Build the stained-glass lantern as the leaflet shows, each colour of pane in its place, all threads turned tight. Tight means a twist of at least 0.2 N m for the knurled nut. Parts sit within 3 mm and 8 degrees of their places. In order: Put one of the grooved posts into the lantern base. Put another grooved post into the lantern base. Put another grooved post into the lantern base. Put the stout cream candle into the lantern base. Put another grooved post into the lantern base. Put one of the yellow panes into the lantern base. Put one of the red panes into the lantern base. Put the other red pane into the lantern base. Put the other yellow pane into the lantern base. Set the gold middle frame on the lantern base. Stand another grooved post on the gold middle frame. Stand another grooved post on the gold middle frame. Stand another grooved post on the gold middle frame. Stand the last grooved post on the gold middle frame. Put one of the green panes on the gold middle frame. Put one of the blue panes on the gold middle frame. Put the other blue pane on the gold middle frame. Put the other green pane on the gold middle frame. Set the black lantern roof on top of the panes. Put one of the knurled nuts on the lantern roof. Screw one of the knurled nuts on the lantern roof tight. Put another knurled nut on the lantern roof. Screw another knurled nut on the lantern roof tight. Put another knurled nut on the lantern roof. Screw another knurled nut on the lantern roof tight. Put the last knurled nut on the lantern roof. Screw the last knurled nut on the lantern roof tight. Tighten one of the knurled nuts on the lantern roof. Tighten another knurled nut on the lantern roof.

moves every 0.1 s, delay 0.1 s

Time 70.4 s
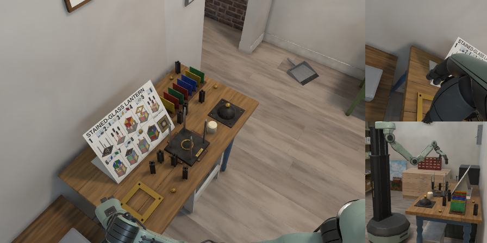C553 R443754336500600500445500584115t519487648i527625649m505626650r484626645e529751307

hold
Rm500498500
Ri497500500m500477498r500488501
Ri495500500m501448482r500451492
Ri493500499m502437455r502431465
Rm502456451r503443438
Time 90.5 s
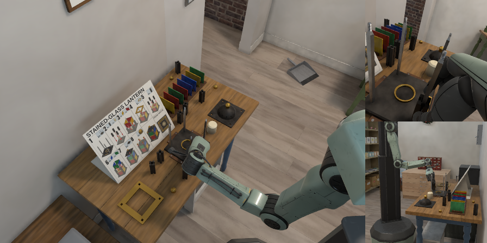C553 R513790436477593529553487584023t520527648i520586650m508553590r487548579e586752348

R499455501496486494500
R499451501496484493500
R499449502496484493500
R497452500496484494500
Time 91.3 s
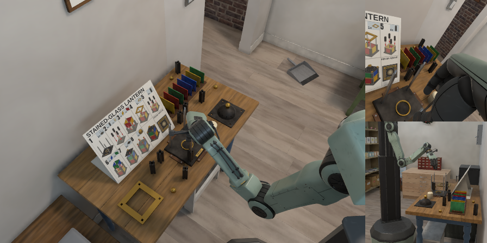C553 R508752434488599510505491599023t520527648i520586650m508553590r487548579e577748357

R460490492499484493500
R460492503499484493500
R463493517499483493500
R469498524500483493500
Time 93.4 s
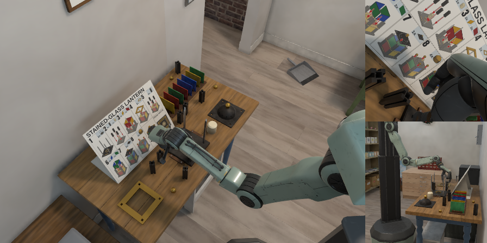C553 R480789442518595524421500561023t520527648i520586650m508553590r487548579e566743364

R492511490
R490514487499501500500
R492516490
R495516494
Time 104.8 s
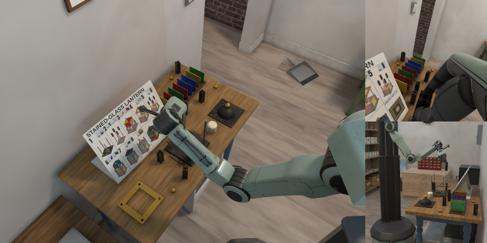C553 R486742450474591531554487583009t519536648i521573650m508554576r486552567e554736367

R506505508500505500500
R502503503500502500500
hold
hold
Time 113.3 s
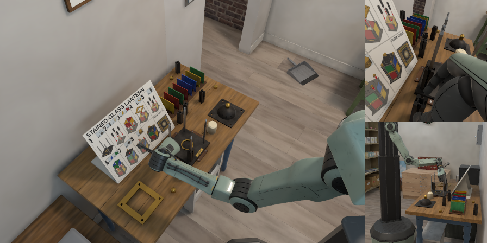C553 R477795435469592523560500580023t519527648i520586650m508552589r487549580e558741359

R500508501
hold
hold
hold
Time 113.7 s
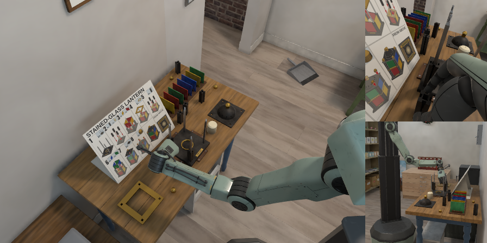C553 R477799436469592523560500580023t519527648i520586650m508552589r487549580e557740360

Rt500501500
Rt500504500i500496500
Rt500508500i500493500
Rt500510500i501490500
Rt500510500i501489500
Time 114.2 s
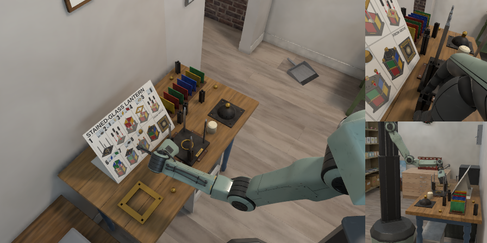C553 R477799436469592523560500580018t519531648i520583650m508552589r487549580e557740360

Rt500510500i501489500
Rt500500499i500499499
Rt501506497i501495497m500500497r500500497
R500501500t502512496i502489496m500499496r500500496
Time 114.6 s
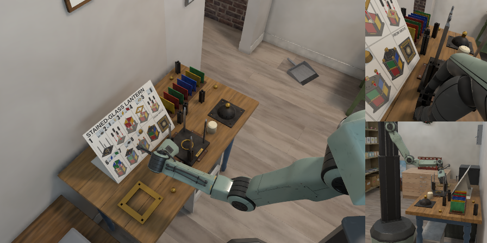C553 R477799436469592523560500580009t519536649i521576651m508552590r487549580e557740360

Rt502513496m500500496
Rt502513497i502488497m500500496r500500497
Ri502487496m500500496r500500497
Rm500500496r500500497
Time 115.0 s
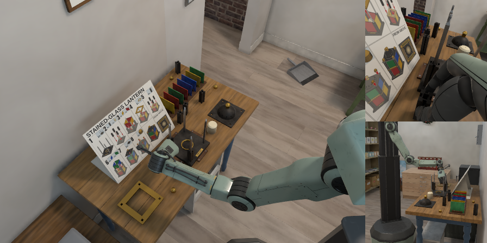C553 R477799436469592523560500580007t519538648i521575650m508552585r487549575e557740360

Rm500500496r500501497
hold
R500499500t502513496m500500496r500501497
R501494500
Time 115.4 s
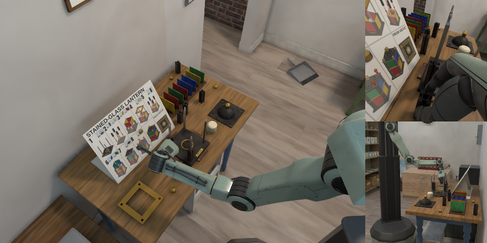C553 R477799436469592523560500580007t519538648i521575649m508552580r487550571e557740360

R501486501m500501497r500501497
R502475502
R503464504
R504455505
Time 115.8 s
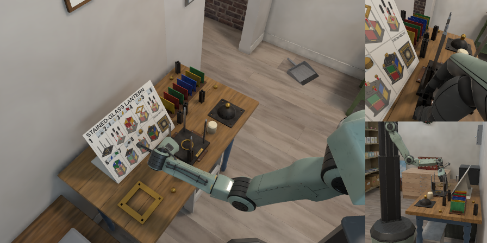C553 R477793436469592523560500580007t520538648i521575649m508553576r487551568e558740360

R504449506
R504448506
R504447506
R504447507
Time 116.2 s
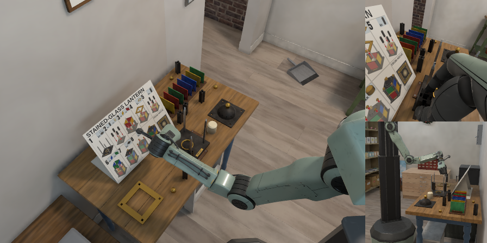C553 R479772439468592523560501580008t520538648i521575649m508553576r487551568e557740361

R506448509
R510450514
R514455521
R520463530
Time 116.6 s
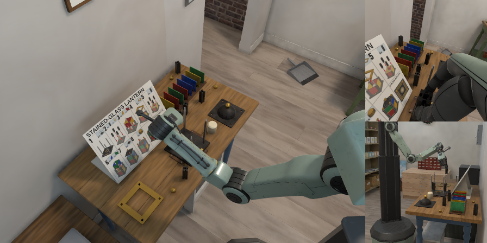C553 R482749443468592523560501580008t520538648i521575649m508553576r487551568e552736366

R525471536
R528480540
R529487541
R528500540501500499500
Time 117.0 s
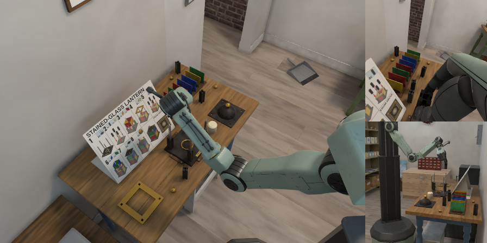C553 R492735458469592523560501580007t520538648i521575649m508553576r487551568e552732376

R526511538
R520518529
R514521519
R508517511
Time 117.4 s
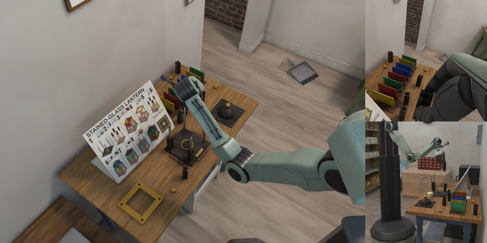C553 R503739475469592523560500580007t520538648i521575649m508553576r487551568e558732383

R504511505
R501505502
hold
hold
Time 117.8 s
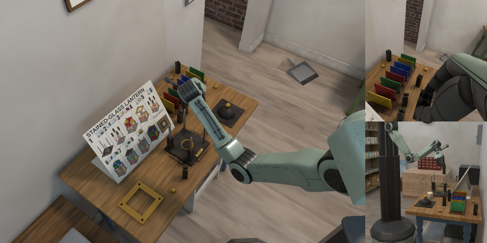C553 R505744478469592523560500580007t520538648i521575649m508553576r487551568e561733383

hold
R501501499
R500503499
R500505499499500500500
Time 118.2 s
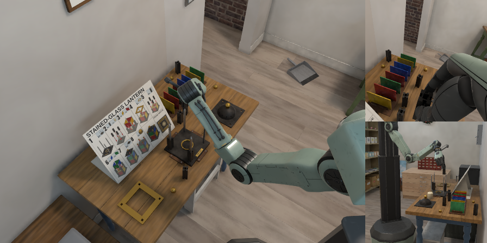C553 R506745478469592524560499580007t520538648i521575649m508553576r487551568e561733383

R500505500
R500505500
R500505500
R501505500
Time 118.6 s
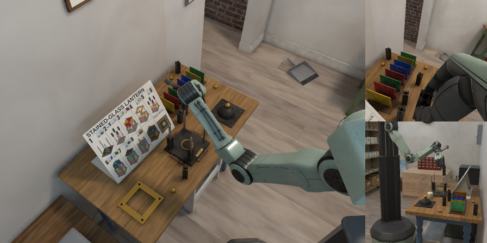C553 R505747478470592523560500580007t520538648i521575649m508553576r487551568e561734382

R501505500
R500505499
R500503499
hold
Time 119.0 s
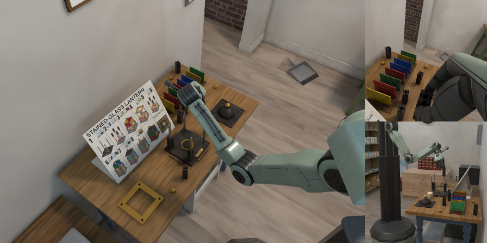C553 R506750478469592523560500580007t520538648i521575649m508553576r487551568e562734382

hold
R500504500
R500511500
R500520500
R500527500
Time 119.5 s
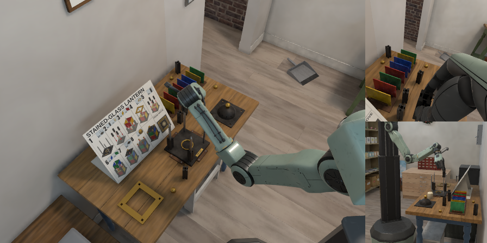C553 R506752478470593523560500580007t520538648i521575649m508553576r487551568e562735381

R501533500
R501534500
R500534500
R500535499
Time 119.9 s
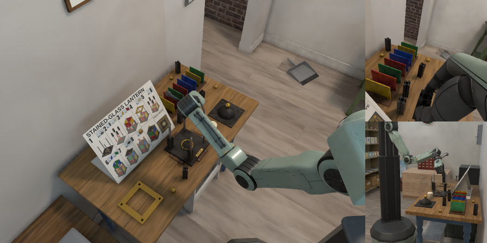C553 R505766478470593523560500580007t520538648i521575649m508553576r487551568e565738378

R500534499
R500533500
R501533499
R501532499
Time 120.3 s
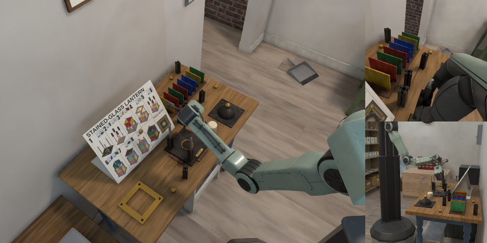C553 R505782478470593523560500580008t520538648i521575649m508553576r487551568e567739376

R500526500
R500519500
R501512499
R501507499
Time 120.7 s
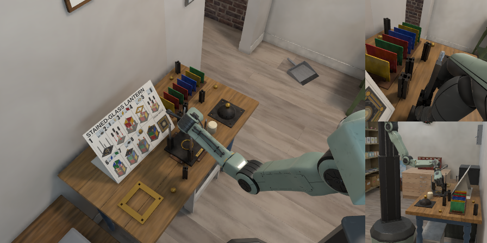C553 R505794478470593523560500580008t520538648i521575649m508553576r487551568e567739376

R500503500
hold
hold
R500502500t501507498i500494498
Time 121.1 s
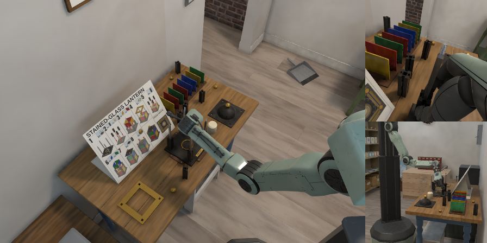C553 R505796478469592523560500580008t520538648i521575649m508553576r487551568e567739376

Rt500501500i500499500
Rt500499500i500501500
hold
Rt500499500i500501500
R500500500t500499500
Rt500495500i499505500m500500501r500500501
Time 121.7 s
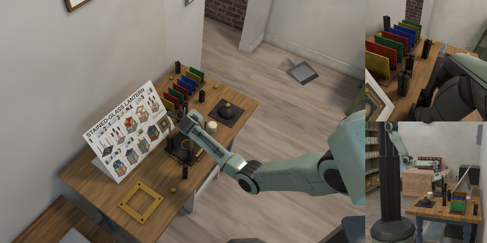C553 R505796478469592523560500580011t520536648i521577650m508553576r487551568e567739376

Rt500491500i499508500m500499506r500498506
Rm500498509r500499506
Rm500499509r500499507
Rm500501507r500499506
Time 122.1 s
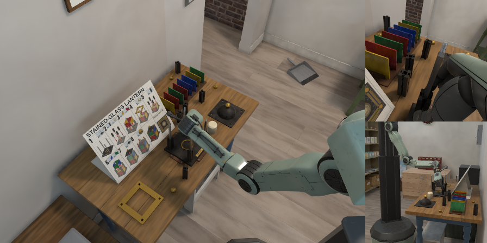C553 R506796478469592523560500580021t520528648i520585650m508552582r487549573e567739376

Rr500499505
hold
Rm500500501
hold
hold
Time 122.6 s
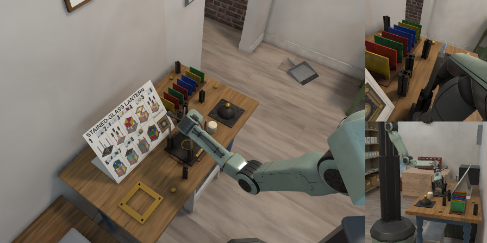C553 R505796478469592523560500580024t520527648i520586650m508552589r487548579e567739376

R500495500500498499500t500495500i500505500
R501490500499495498500t500492500i500508500
R503484501498490497500t500489500i500510500
R505479503498486495500
R508478504498485494500
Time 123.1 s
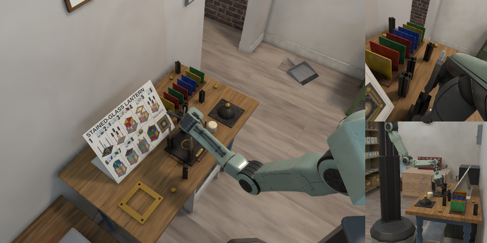C553 R506792478470594519553500585035t519519648i520594650m508552589r487548579e569740376

R511481505497484494500
R515486506497483494500
R519490506498483494500
R524494507498484494500
